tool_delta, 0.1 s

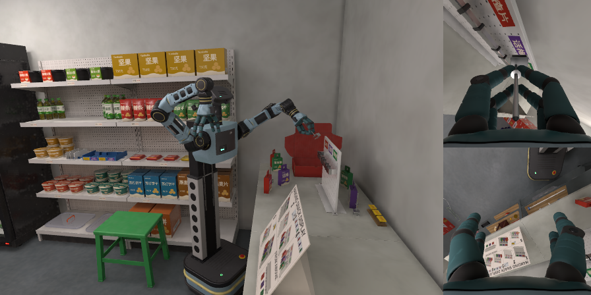R -79 237 1231, 0 100 0, 64 0 77, 112, tips 19 -66 131, 19 66 131, -19 66 131, -19 -66 131. L 507 312 1502, 50 67 -55, 45 -75 -49, 1, tips 19 7 130, 19 -10 131, -19 -6 130, -19 6 130. Base. Camera 701, -1 25 97, 100 4 0

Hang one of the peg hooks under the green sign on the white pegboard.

R496495503499500500500 L496502504500500500499t500495498i500507497m500506497r500495498 B501499500
